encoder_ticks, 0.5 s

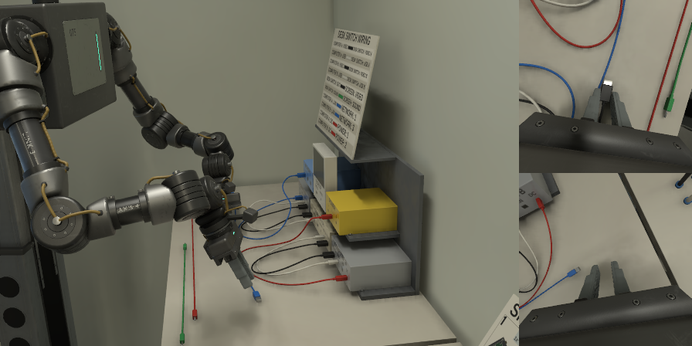R joints 20 25 -23 95 -66 -67 90, 536 -263 909, 43 0 -91, 0 -100 0, 22. L joints 14 29 -34 90 -62 -37 27, 414 180 819, 14 -40 -91, -94 -33 0, 19. Torso joints 927. Base. Camera 698 -1356 1486, -11 95 -29, 99 10 -5
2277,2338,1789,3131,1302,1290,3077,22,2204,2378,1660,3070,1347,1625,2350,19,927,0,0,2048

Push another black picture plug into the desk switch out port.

2277,2338,1789,3131,1302,1290,3077,22,2202,2384,1685,3137,1309,1586,2469,0,927,0,0,2048
